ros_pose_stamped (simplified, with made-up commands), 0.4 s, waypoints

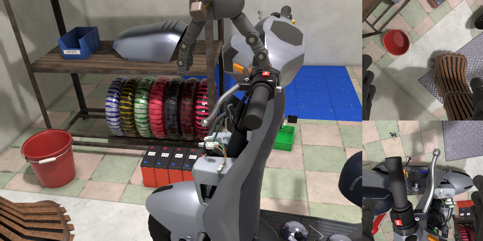R 518 -719 1110, 5 -7 -100, -63 78 -8, 126, tips 0 -76 145, 23 74 147, 0 74 147, -23 74 146. L 435 373 1162, 0 0 -100, 0 -100 0, 126, tips 0 76 145, 23 -74 147, 0 -74 147, -23 -74 147. Camera 155 -1190 1363, 41 74 -53, 84 -53 -8
right_pose: {position: {x: 0.5180, y: -0.7189, z: 1.1100}, orientation: {x: -0.333, y: 0.942, z: -0.040, w: 0.013}}
right_gripper: {position: 0.1261}
right_thumb: {thumb_x: 0.0000, thumb_y: -0.0757, thumb_z: 0.1450}
right_index: {index_x: 0.0230, index_y: 0.0739, index_z: 0.1467}
right_middle: {middle_x: 0.0000, middle_y: 0.0741, middle_z: 0.1465}
right_ring: {ring_x: -0.0230, ring_y: 0.0743, ring_z: 0.1465}
left_pose: {position: {x: 0.4349, y: 0.3729, z: 1.1622}, orientation: {x: 1.000, y: 0.001, z: -0.001, w: 0.002}}
left_gripper: {position: 0.1261}
left_thumb: {thumb_x: 0.0000, thumb_y: 0.0757, thumb_z: 0.1449}
left_index: {index_x: 0.0230, index_y: -0.0741, index_z: 0.1465}
left_middle: {middle_x: 0.0000, middle_y: -0.0741, middle_z: 0.1465}
left_ring: {ring_x: -0.0230, ring_y: -0.0741, ring_z: 0.1465}

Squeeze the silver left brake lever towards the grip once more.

right_pose: {position: {x: 0.5094, y: -0.7058, z: 1.1238}, orientation: {x: -0.328, y: 0.944, z: -0.040, w: 0.009}}
right_thumb: {thumb_x: 0.0000, thumb_y: -0.0752, thumb_z: 0.1448}
right_index: {index_x: 0.0230, index_y: 0.0735, index_z: 0.1466}
right_middle: {middle_x: 0.0000, middle_y: 0.0740, middle_z: 0.1466}
right_ring: {ring_x: -0.0230, ring_y: 0.0742, ring_z: 0.1466}
left_pose: {position: {x: 0.4338, y: 0.3732, z: 1.1624}, orientation: {x: 1.000, y: 0.001, z: -0.001, w: 0.001}}
